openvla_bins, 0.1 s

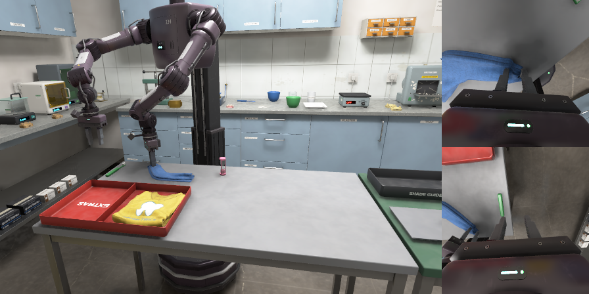R -557 -23 1226, 2 95 32, -98 -4 18, 40. L -331 79 1340, 7 97 22, -41 -17 90, 27. Base. Camera 509, -2 -95 -32

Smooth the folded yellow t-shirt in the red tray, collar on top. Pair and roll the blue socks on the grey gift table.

128 128 128 128 128 128 93 128 128 127 126 128 128 51 128 128 128
